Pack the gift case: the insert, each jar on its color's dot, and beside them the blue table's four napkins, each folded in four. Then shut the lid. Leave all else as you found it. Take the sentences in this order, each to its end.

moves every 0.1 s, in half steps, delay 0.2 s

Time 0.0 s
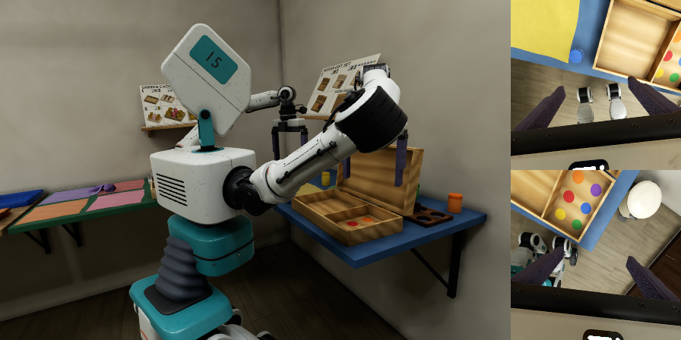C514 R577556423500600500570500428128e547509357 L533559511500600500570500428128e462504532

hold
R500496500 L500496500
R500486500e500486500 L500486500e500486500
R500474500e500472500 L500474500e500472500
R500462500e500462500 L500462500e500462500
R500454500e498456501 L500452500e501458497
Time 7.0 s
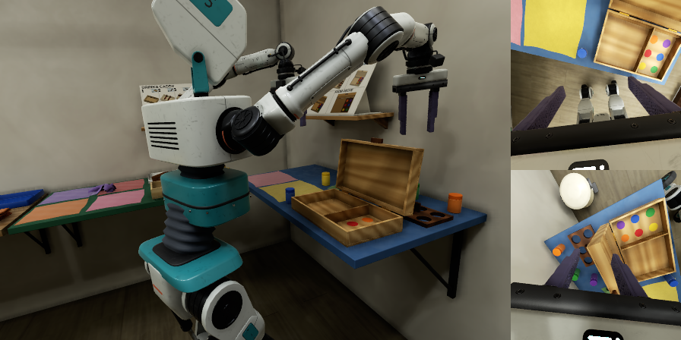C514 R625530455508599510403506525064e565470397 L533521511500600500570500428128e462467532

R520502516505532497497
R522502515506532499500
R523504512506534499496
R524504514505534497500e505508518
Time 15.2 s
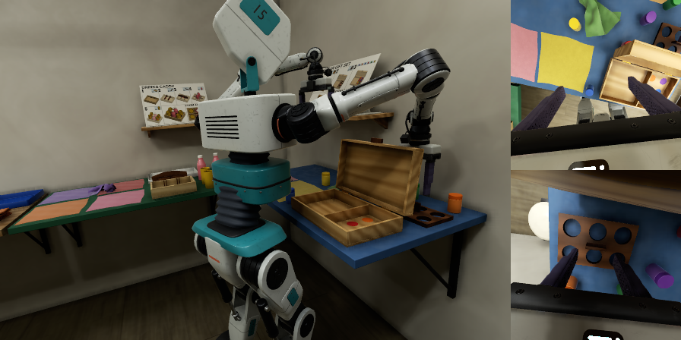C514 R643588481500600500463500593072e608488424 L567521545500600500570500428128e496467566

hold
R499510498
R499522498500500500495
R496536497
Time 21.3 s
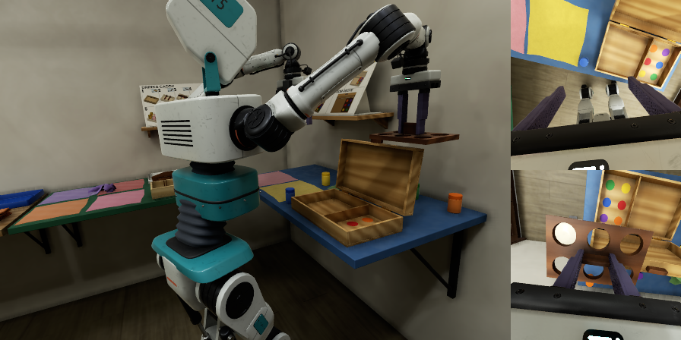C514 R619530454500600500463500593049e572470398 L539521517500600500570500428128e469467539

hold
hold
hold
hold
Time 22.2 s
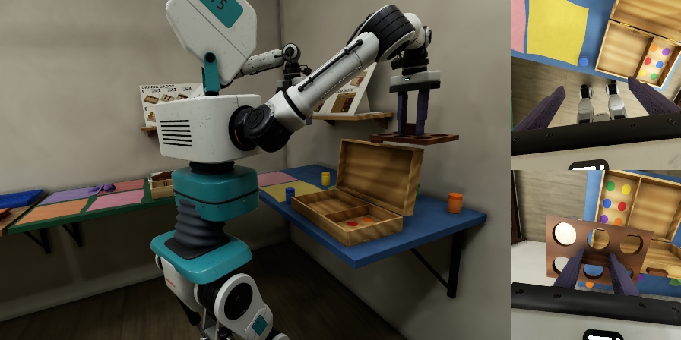C514 R619530454500600500462500593049e571470397 L539521517500600500570500428128e468467539

R475500500500476500500
R470502501500472500500
R469502502501468502500
R469500502501468502500
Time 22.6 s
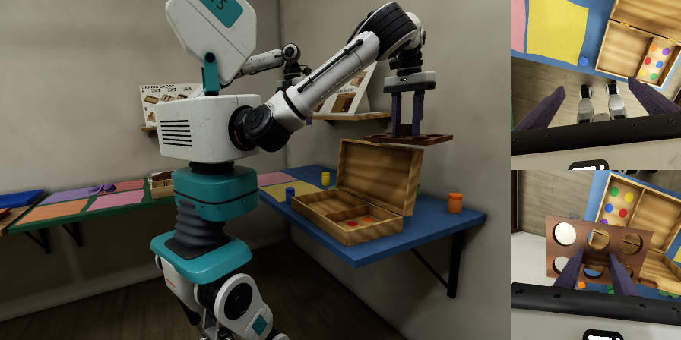C514 R615531454500600500449500586049e570470394 L539521517500600500570500428128e468467539

R468500500500468500500
R468500500500468500500
R469502502498470501500
R469502502498470501500
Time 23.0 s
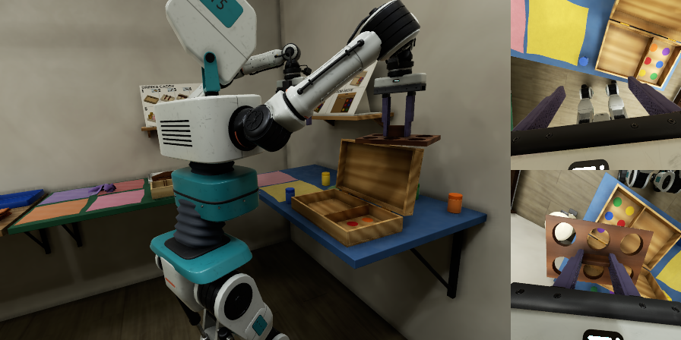C514 R608531455500600500429500571049e569470390 L539521517500600500570500428128e468467539

R469502502501468502500
R468502500501468502500
R468502500500470500500e501510486
R469500502500470500500
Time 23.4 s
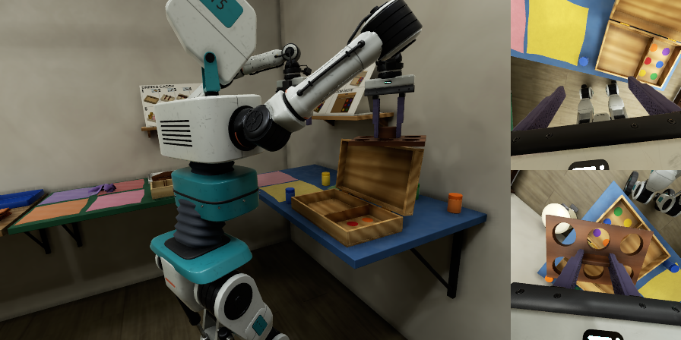C514 R601532455500600500415500552049e569471387 L539521517500600500570500428128e468467539

R469500502501468502500
R468502500501468502500
R468504500500470500500
R469506502498470501500
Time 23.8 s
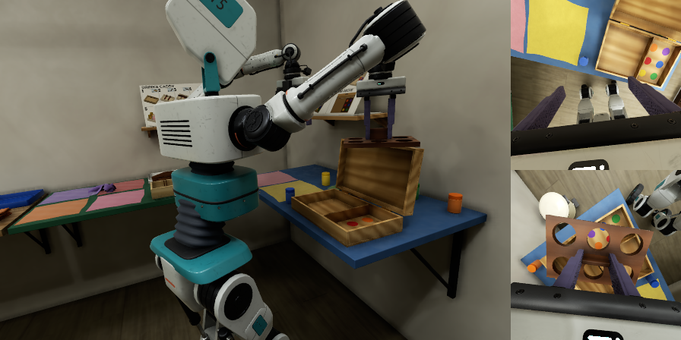C514 R594532455500600500405500530049e569472384 L539521517500600500570500428128e468467539

R473514501498468501500
R476528502500468500500
R479542500501470502500
R482554501501470502500
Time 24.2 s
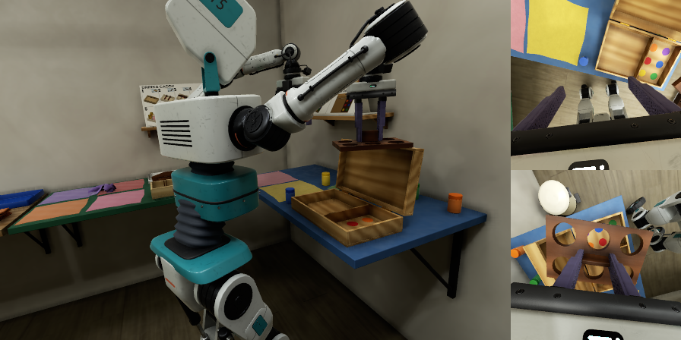C514 R588534455500600500400500506049e569473383 L539521517500600500570500428128e468467539

R483560503500468500500
R483562503500468500500e514528497
R487564501500472500500
R491570500500478500500
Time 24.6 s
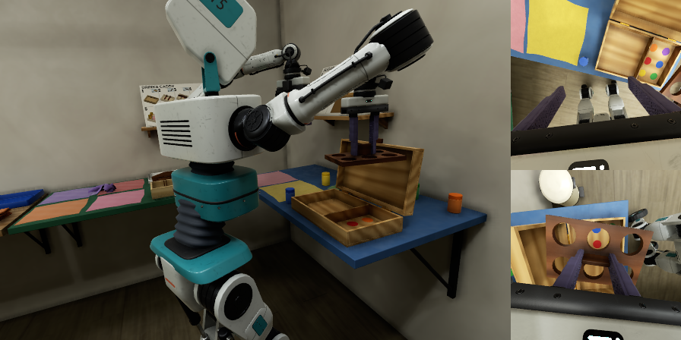C514 R583545455500600500402500482049e570477381 L539521517500600500570500428128e468467539

R497578502500486500500
R499582503
R501586502
R503586501e518528511
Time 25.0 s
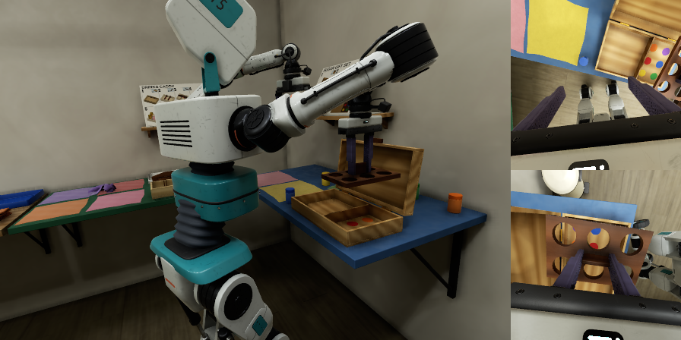C514 R581561456500600499406500466049e574483382 L539521517500600500570500428128e468467539

R503576501
R503562501
R503544501
R500530500
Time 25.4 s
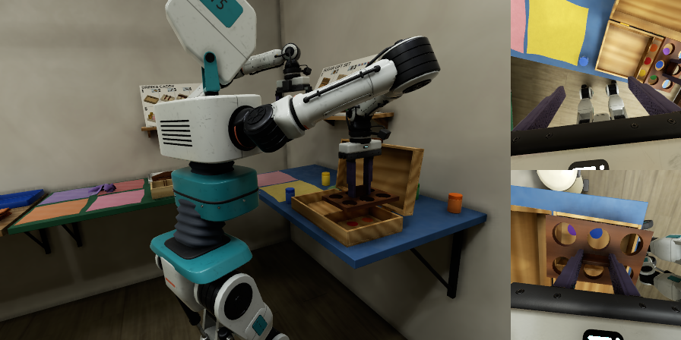C514 R582580456500600499406500466049e577488385 L539521517500600500570500428128e468466539

R500516500
R500504500
hold
hold
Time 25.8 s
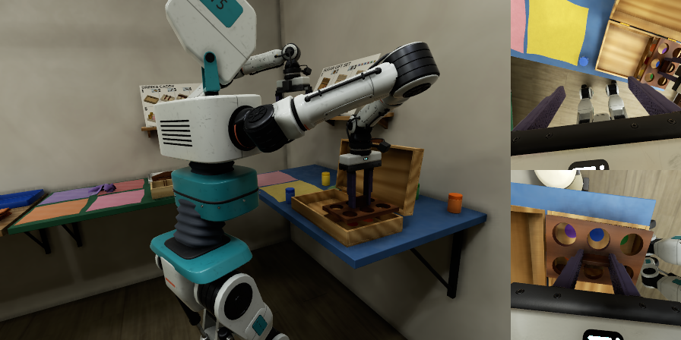C514 R582587456500600500406500466049e578489388 L539521517500600500570500428128e468467539

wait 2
R500502500
R501504502
R501508502
R500510500
R500510500
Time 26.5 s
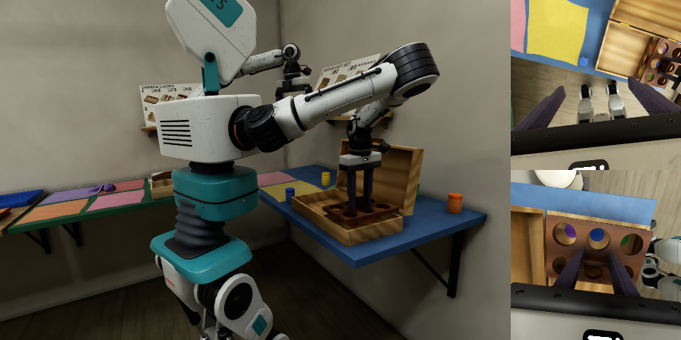C514 R582588456500600500406500466049e579489388 L539521517500600500570500428128e468467539

R500510500
R500510500
R500510500
R501510502
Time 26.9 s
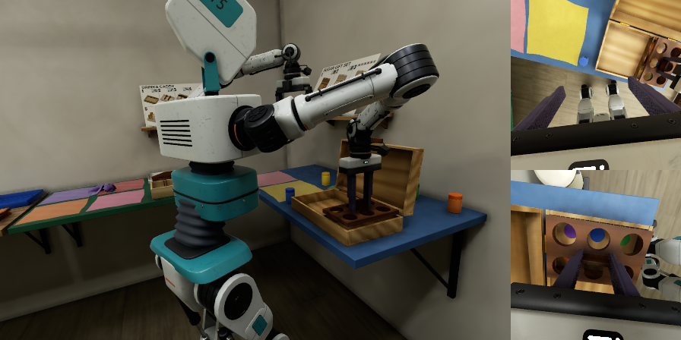C514 R582590456500600500406500466049e579490389 L539521517500600500570500428128e468467539

R500510500
R500510500e499494507
R500510500e499492507
R500510500e500494509
